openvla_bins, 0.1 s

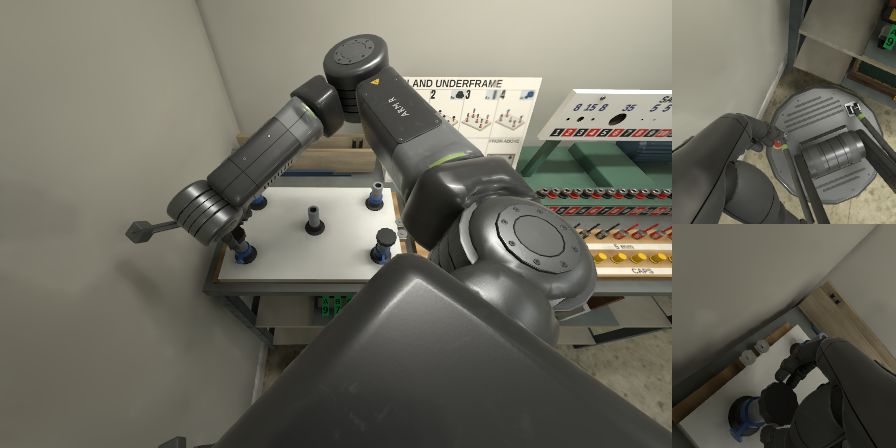R -228 22 563, -1 58 81, -32 -77 55, 47, tips 15 15 124, 24 77 125, 6 77 126, -10 41 56, -22 42 51. L -183 450 450, 68 55 49, 56 3 -82, 96, tips 15 12 123, 21 -106 124, 4 -106 125, -13 -107 122, -28 -104 102. Base. Head -46 54. Camera 1418, 1 -58 -81

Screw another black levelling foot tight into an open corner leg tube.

128 128 128 129 102 92 143 128 128 128 128 129 128 128 128 128 128 128 129 128 128 129 128 128 128 128 128 128 255 128 128 128 128 128 128 128 128 128 128 128 128 128 128 128 128 128 128 128 128
